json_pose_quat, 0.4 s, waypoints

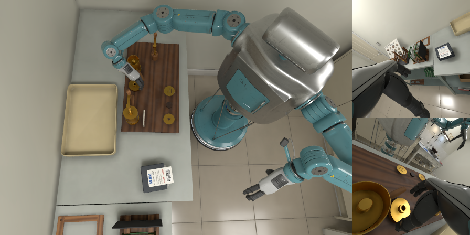R 479 -430 67, -1 2 -100, -19 98 2, 83, tips 15 -2 125, 22 96 126, 4 95 126. L 441 279 337, 0 0 -100, -100 0 0, 96, tips 15 12 123, 21 -106 124, 4 -106 125. Base. Camera 725 49 1142, -25 -17 -95, -76 65 9
{"right": {"position": [0.479, -0.430, 0.067], "rotation": [0.003, 0.095, -0.995, -0.010], "gripper": 0.083, "thumb": [0.015, -0.002, 0.125], "index": [0.022, 0.096, 0.126], "middle": [0.004, 0.095, 0.126]}, "left": {"position": [0.441, 0.279, 0.337], "rotation": [0.000, 0.708, -0.707, 0.000], "gripper": 0.096, "thumb": [0.015, 0.012, 0.123], "index": [0.021, -0.106, 0.124], "middle": [0.004, -0.106, 0.125]}, "base": [0.000, 0.000, 0.000]}

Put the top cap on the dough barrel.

{"right": {"position": [0.479, -0.431, 0.060], "rotation": [0.002, 0.121, -0.993, -0.006], "middle": [0.004, 0.096, 0.126]}}
